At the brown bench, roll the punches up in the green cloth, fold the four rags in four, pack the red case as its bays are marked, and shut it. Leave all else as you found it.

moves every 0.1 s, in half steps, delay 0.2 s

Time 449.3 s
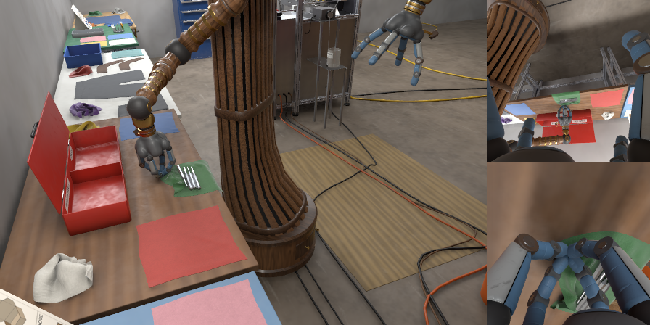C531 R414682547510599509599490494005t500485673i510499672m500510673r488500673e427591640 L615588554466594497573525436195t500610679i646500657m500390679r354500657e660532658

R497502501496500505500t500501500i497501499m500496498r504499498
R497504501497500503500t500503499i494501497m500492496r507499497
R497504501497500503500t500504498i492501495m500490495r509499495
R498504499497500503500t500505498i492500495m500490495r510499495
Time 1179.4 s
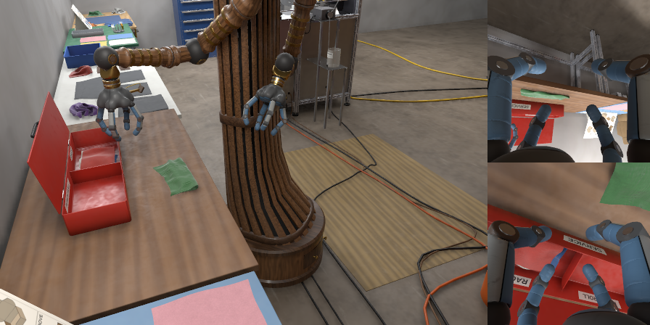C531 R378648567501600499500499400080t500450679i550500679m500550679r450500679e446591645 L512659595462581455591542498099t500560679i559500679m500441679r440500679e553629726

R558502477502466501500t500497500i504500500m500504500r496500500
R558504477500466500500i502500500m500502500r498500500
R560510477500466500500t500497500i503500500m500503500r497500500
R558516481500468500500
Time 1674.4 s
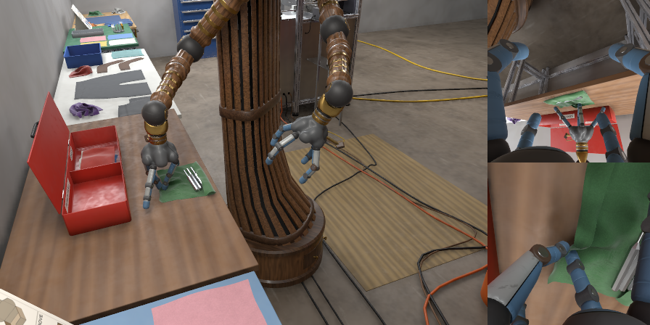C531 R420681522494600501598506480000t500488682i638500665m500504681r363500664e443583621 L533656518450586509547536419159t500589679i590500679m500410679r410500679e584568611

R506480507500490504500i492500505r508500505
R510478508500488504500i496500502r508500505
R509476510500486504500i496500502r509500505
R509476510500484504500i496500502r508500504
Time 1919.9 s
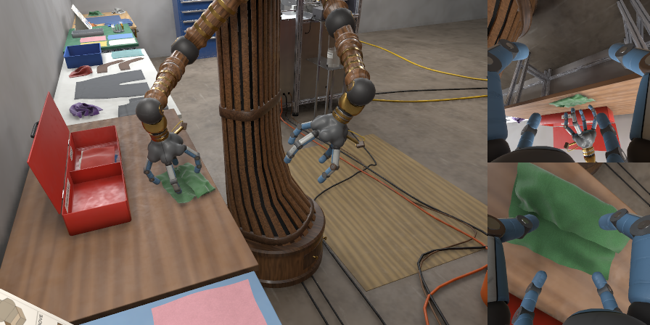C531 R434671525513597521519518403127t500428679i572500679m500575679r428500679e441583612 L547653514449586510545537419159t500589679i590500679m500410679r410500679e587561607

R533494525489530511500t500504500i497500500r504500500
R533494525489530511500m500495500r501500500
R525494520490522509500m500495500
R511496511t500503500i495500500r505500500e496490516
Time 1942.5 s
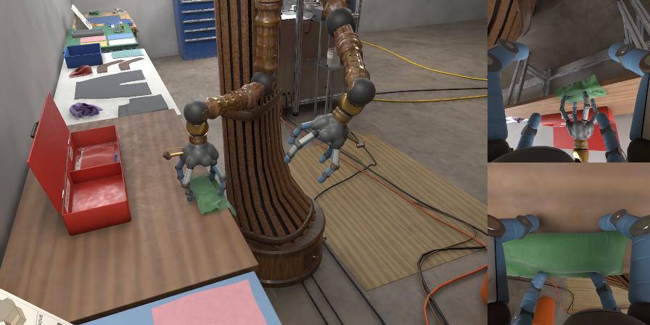C531 R455681519496600498542503591126t500428679i572500679m499573679r425500679e516616607 L548653514449586510545537419159t500589679i590500679m500410679r410500679e587561607

Rr496500501
Rm502509501r497499501
hold
Rr498499500
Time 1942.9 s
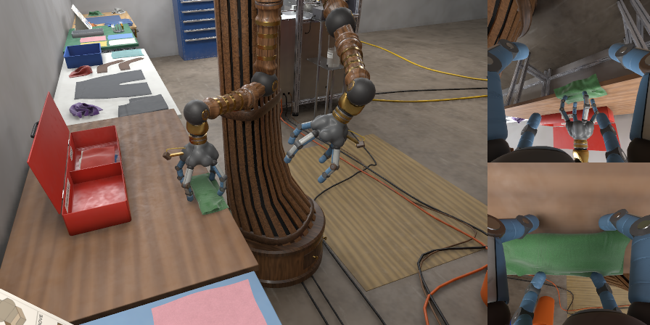C531 R455681519497600498542503591126t500428679i573500679m499573679r424500679e516616607 L548653514449586510545537419159t500589679i590500679m500410679r410500679e587561607

hold
Rm502509500r498500500
Rr499500500
Rm502509500
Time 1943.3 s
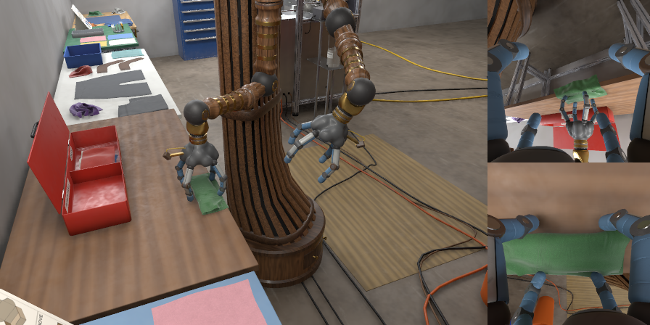C531 R456681519497600498542503591126t500428679i573500679m500573679r425500679e516616606 L548653514449586510545537419159t500589679i590500679m500410679r410500679e587561607

Rr500499500
hold
Rm502508501
Rr500500501
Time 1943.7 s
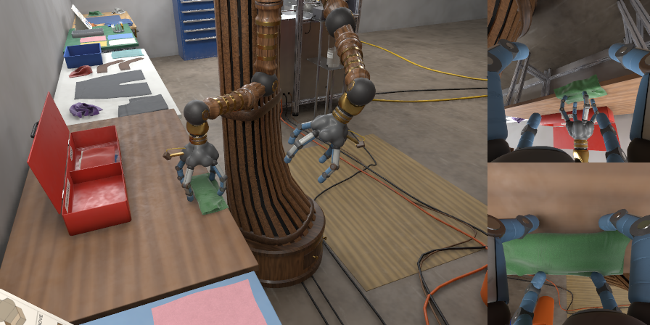C531 R456681519497600498542503591126t500428679i573500679m500573679r425500679e516616606 L548653514449586510545537419159t500589679i590500679m500410679r410500679e587561607

Rr501500501
hold
Rm502508500
Rr501500500
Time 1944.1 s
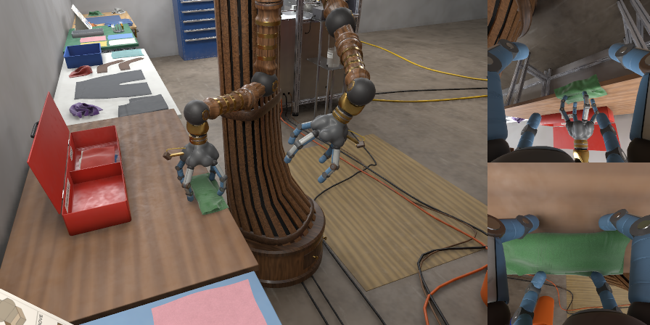C531 R456681519497600498542503591126t500428679i573500679m500573679r426500679e516616606 L548653514449586510545537419159t500589679i590500679m500410679r410500679e587561607

Rt500502500i498500500m501504500
R502498507t500501500m500499500r502500500
R504484508t500505500i492500500m500493500r507500500
R500482504t500509499i487500499m500486499r513500499
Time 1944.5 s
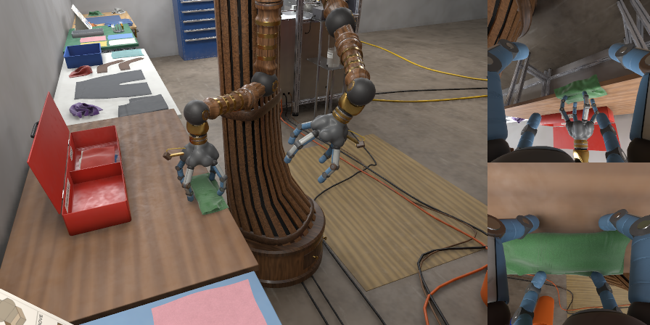C531 R456681519497600498542503591125t500428679i572500679m500573679r426500679e516616606 L548653514449586510545537419159t500589679i590500679m500410679r410500679e587561607

R497488501t500512499i484500498m500483498r516500498
R496494500t500502500i499500500m500499500r501500500
R496496500t500501500i498500500m500498500r502500500
R496498500t500500501i503500501m500502501r499500501
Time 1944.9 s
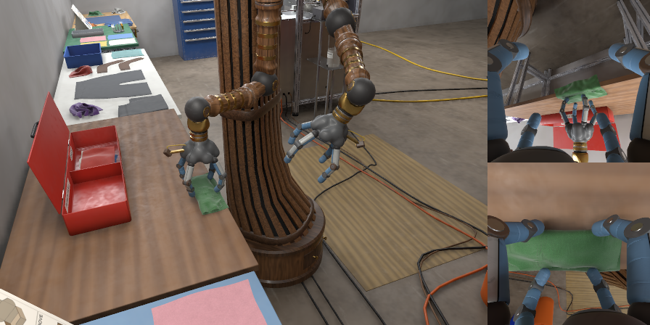C531 R456678519495600498542504591101t500439678i558500678m500559678r440500678e516616608 L548653514449586510545537419159t500589679i590500679m500410679r410500679e587561607

R496498500
R496502500
R497508503
R499512504
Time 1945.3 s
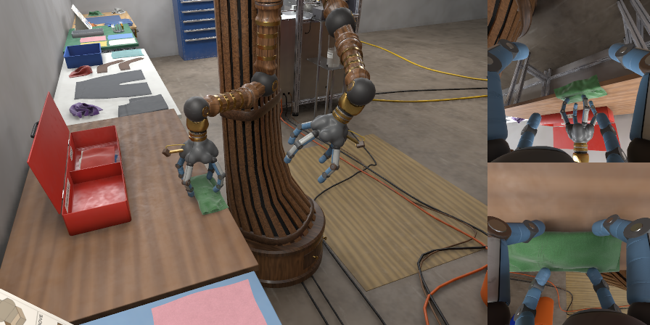C531 R455678519495600498542504591103t500438679i561500679m500562679r439500679e516616607 L547653514449586510545537419159t500589679i590500679m500410679r410500679e587561607

R499512502
R499510502
R501510503
R501510503
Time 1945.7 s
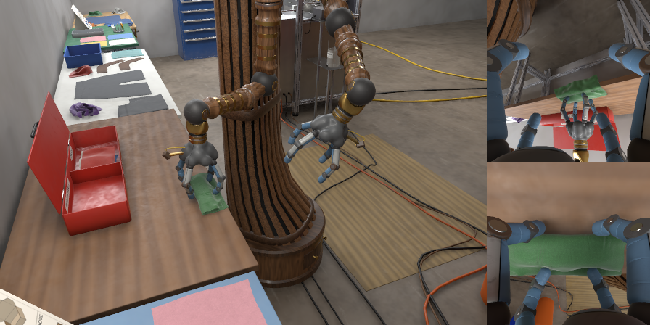C531 R455681519495600498542504591103t500439679i561500679m500562679r439500679e516616607 L548653514449586510545537419159t500589679i590500679m500410679r410500679e587561607

hold
R499508504499500502500m499500501r498501501
Rm498500501
hold
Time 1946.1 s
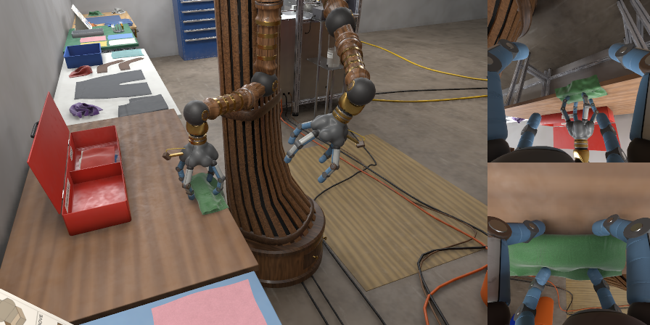C531 R455681519496600499542503591103t500439679i561500679m501561678r440499678e516616606 L548653515449586510545537419159t500589679i590500679m500410679r410500679e587561607

hold
Rr498501501
Rm498500501
R502508505r497501501
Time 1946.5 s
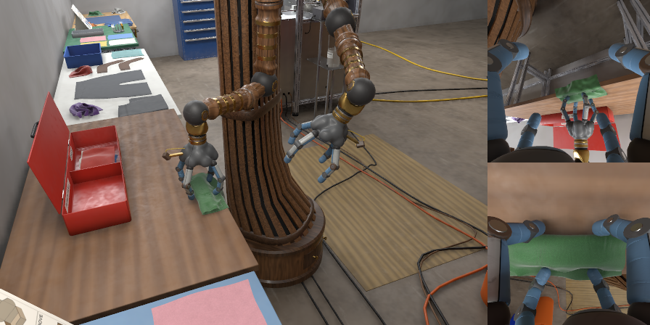C531 R455681519496600499542503591103t500439679i561500679m501561678r440500678e516616606 L547653514449586510545537419159t500589679i590500679m500410679r410500679e587561607

R504508506i501500500
R507508505r496501501
R509508505m498502501
R508508507m497503502r495502502
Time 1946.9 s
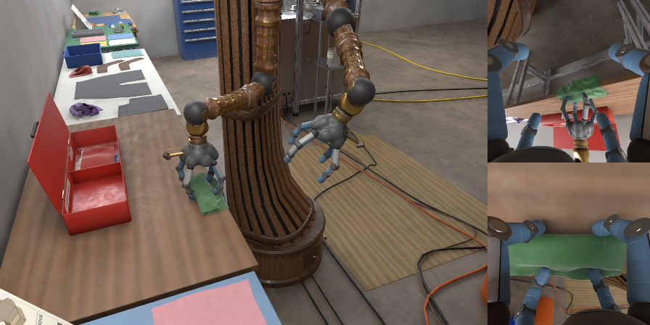C531 R455681519496600499542503591102t500439679i561500679m501560678r440499678e516616606 L547653514449586510545537419159t500589679i590500679m500410679r410500679e587561607

R508508507t500499500i501500500m497504502r494502502
R509508505m497505502
R511508506m497507501r493503501
R510510508
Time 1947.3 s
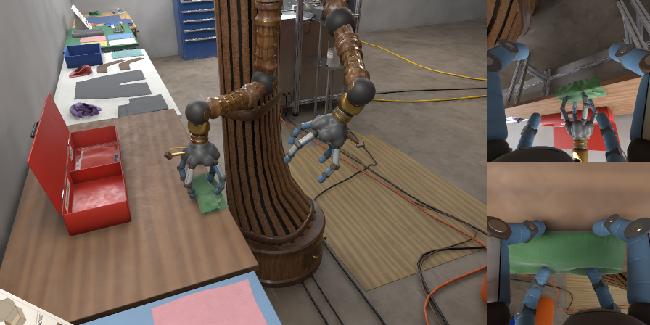C531 R456681520496600498542503591101t500438679i562500679m501558679r440499679e516616608 L547653514449586510545537419159t500589679i590500679m500410679r410500679e587561607

R508510507m497508501
R506508507m497509501r492503501
hold
Rm497509501r492503501
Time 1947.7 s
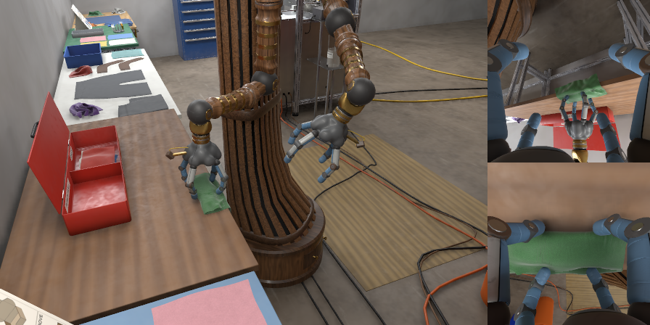C531 R458681520496600498542503591102t500438679i562500679m500560679r439499679e517616609 L547653514449586510545537419159t500589679i590500679m500410679r410500679e587561607

hold
hold
hold
Rm499508501
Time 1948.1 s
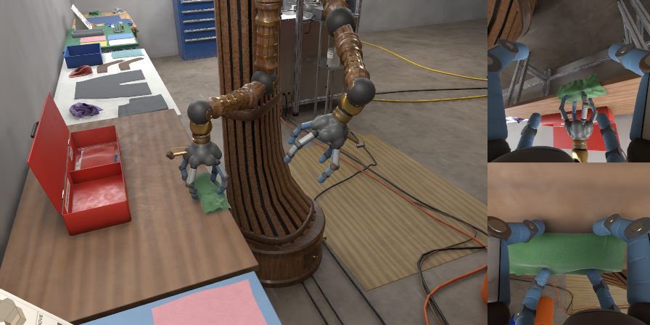C531 R458681520496600498542503591105t500438679i562500679m499562679r437501679e517616609 L547653514449586510545537419159t500589679i590500679m500410679r410500679e587561607

hold
Rm499507502
Rr494501502
Rm500507502
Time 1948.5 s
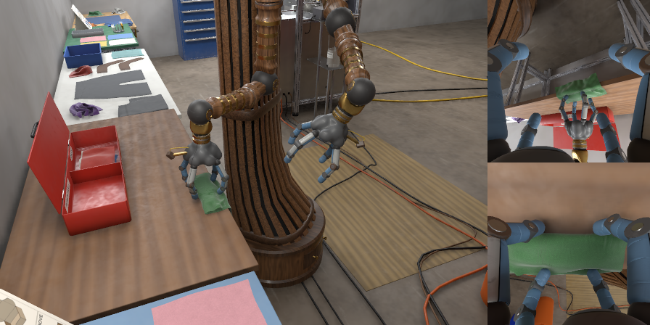C531 R458681520496600498542503591105t500438679i562500679m499563679r437501679e517616609 L548653514449586510545537419159t500589679i590500679m500410679r410500679e587561607

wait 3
Rm500507501r494500501
R502506507t500499500i501500500r493500501
R502490507 L501492498496502500500
R502470505t500499500i502500500m501508501r493500500 L505486493493502502500
R500456504m501499499r498500499 L507484492493502502500
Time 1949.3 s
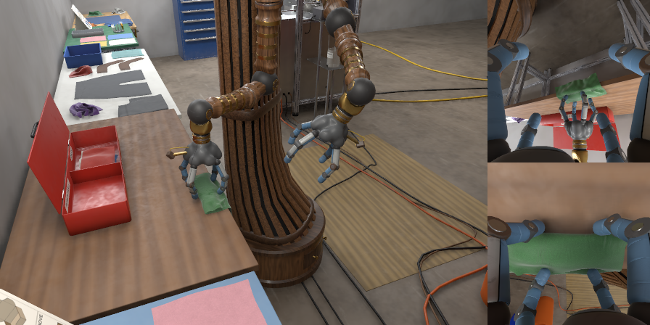C531 R458681520496600498542503591108t500437679i562500679m499565680r436500680e517616609 L547653514449586510545536419159t500589679i590500679m500410679r410500679e587561607

R499452504499498502500t500498500i502500500r502499499 L505484491493504502500
R499462502500484500500m500496499r504499499 L506484489491504501500
R499472502502470501500t500497500i502500501m500499500r502500500 L504484491491504501500
R499480502502464501500i502500500 L505486491491502501500
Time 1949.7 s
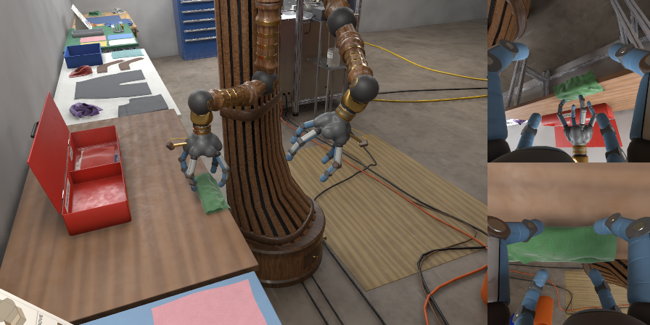C531 R458672520495600498540504592111t500436679i564500679m500567679r432500679e517616610 L549650511449585507543532415159t500589679i590500679m500410679r410500679e588560607

R502484501502464501500t500498500i503500500m500501500r499500500 L506486489491502501500
R504486501502464501500 L505486491493502502500
R503486503502464501500t500498500i503500500m500502500r498500500 L504484489493504502500
R503486503502464501500t500498500i502500500r498500500 L504486489491504501500
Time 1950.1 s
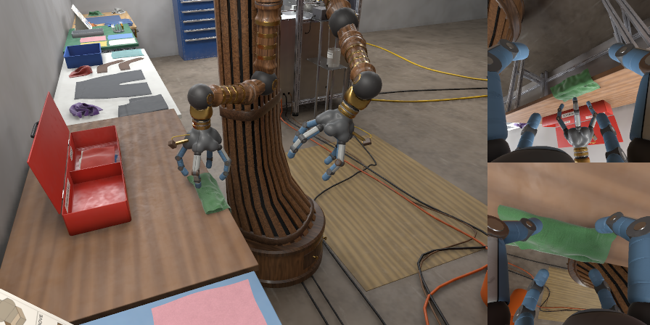C531 R459668520495600498514503599113t500434679i567500679m500567679r434500679e516616609 L550647508448585503540527413159t500589679i590500679m500410679r410500679e590561608

R504486501502464501500t500497500i502500500m500502500r497500500 L504484491491502501500
R503486503502464501500m500502500 L505486493493502502500
R503486503502464501500t500498500i502500500m500503500r497500500 L505484491493504502500
R503486503502464501500t500498500i502500500 L505486491491504501500
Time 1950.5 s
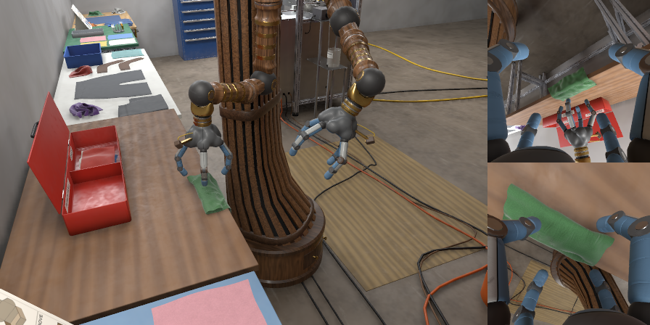C531 R460665520495600498486501599118t500431679i569500679m500568679r431500679e515615610 L551644504447585499538523410159t500589679i590500679m500410679r410500679e591560607

R504486501501464503500t500498500i503500500m500503500r498500500 L504484489491502501500
R503488503501464503500t500498500r498500500 L506486489491502501500
R503486503502464501500t500498500i503500500m500503500r497500500 L506484489491504501500
R504486501502466501500t500498500 L505486491493504502500
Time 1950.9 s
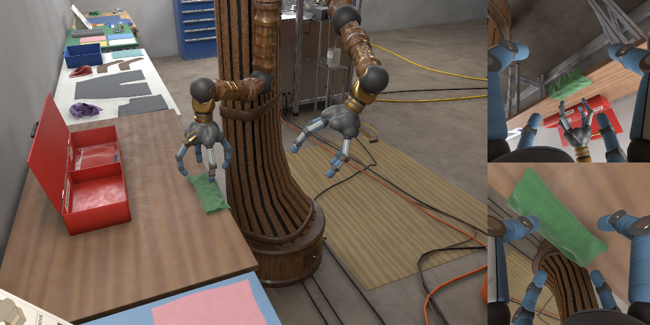C531 R460663520494600498462500593122t500429679i571500679m500571679r429500679e515615610 L552642501446584496536518408159t500589679i590500679m500410679r410500679e592559607

R504486501501466503500t500497500i503500500m500502500r497500500 L504484491493502502500
R505488504501464503500m500502500e503502499 L504484491491502501500
R505488504501464503500t500497500i503500500m500503500r498500500 L505486491491504501500
R505486504503464503500i502500500m500502500 L508486490491504501500
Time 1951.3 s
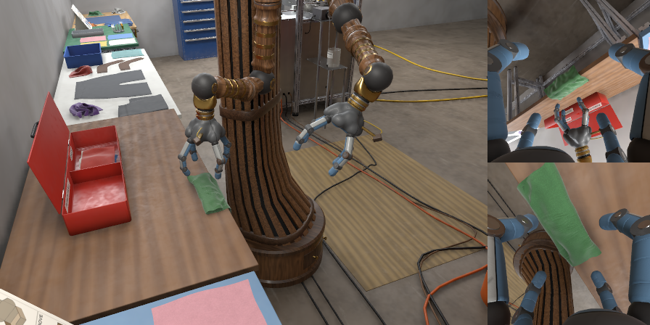C531 R461660520493600497436498577128t500426679i574500679m500574679r426500679e514615611 L554639498445583492533513406159t500589679i590500679m500410679r410500679e592557606

R505488504503464503500t500498500i502500500m500503500r498500500 L506484489493502502500
R505488504504464501500m500502500r498500500 L504486491493502502500
R505488504502464501500t500498500i503500500m500503500r497500500 L504484491491502501500
R506488502501464503500 L505484491491502501500
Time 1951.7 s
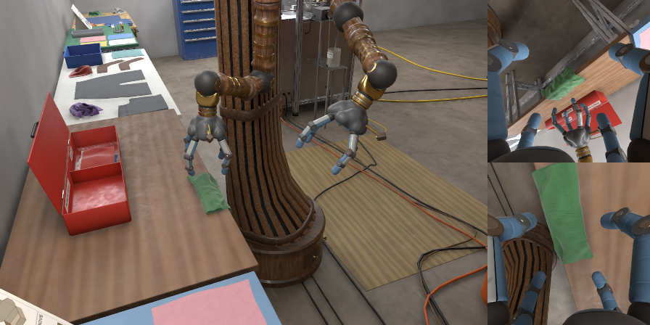C531 R463657520491600497417494556133t500424679i576500679m500576679r424500679e514615612 L555636494444582489530508405159t500589679i590500679m500410679r410500679e593555605

R507488505503464503500t500497500i503500500m500502500r497500500 L505484491494504500500
R507486505503466503500t500498500 L503488497496502500500
R506488502503466503500t500497500i502500500m500502500r497500500
R505488504503464503500i502500500
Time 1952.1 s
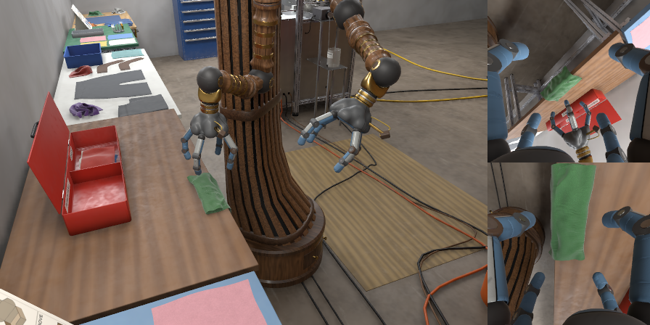C531 R464654521490599497405492531138t500421679i579500679m500579679r421500679e512615614 L556633491443581486528503404159t500589679i590500679m500410679r410500679e593553604

R507488505503464503500t500498500i503500500m500503500r497500500 L498498506
R507490505503464503500i502500500r498500500
R507490505503464503500t500498500i502500500m500503500r498500500
R507488505503464503500i502500500
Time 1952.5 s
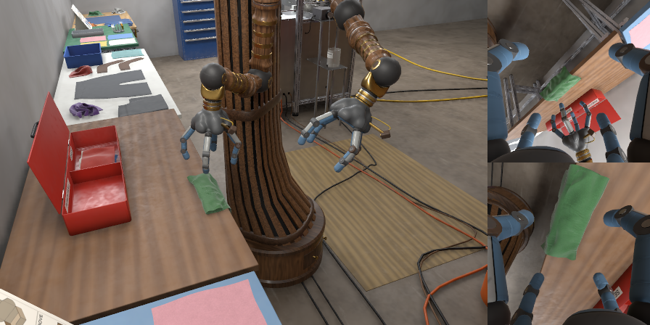C531 R466652521488599496401489504143t500419679i581500679m500581679r419500679e511615615 L556633491443581485528502404159t500589679i590500679m500410679r410500679e593554604

R506490502503468503500e500500500
R504494501501480503500e503500497
hold
R499498504
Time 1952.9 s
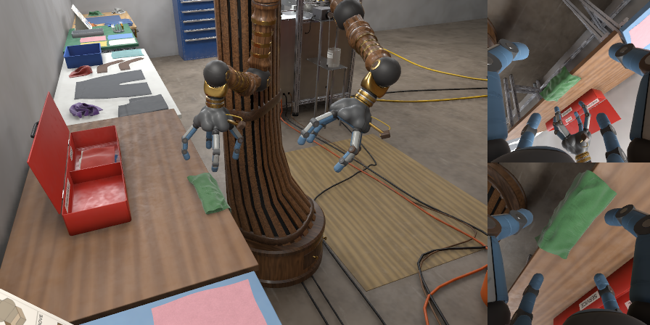C531 R467650521487599495403486480146t500417679i583500679m500583679r418500679e510614617 L556633491443581485528502404159t500589679i590500679m500410679r410500679e593553604

R499498504
hold
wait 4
R501496503501484503500t500498500i502500500m500502500r498500500e506502496
R505492504503470503500m500503500r497500500
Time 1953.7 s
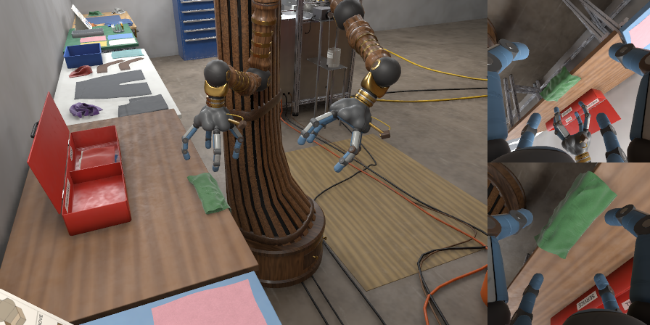C531 R467650521487599495404486477146t500417679i583500679m500583679r418500679e510614617 L556633491443581485528502404159t500589679i590500679m500410679r410500679e593553604

R507490505504464506500t500498500i502500500e509500499
R506490507504464506500t500498500i502500500m500502500r497500500e509500499
R507490505505464504500t500498500i502500500m500502500e507500498
R507490505505464504500t500498500i502500500r498500500e503500499
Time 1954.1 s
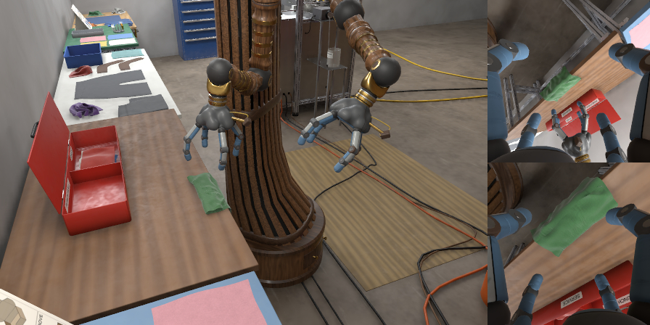C531 R468649521485599494411484457151t500415679i585500679m500585679r415500679e511614618 L556633491443581485528502404159t500589679i590500679m500410679r410500679e593553604

R507490505504466506500t500498500i502500500m500502500r498500500e502500501
R507492505504466506500t500498500i503500500m500502500r498500500e508502501
R509490504504464506500t500498500m500503500r498500500e506500500
R509490504506464507500t500498500i503500500r497500500e504500500
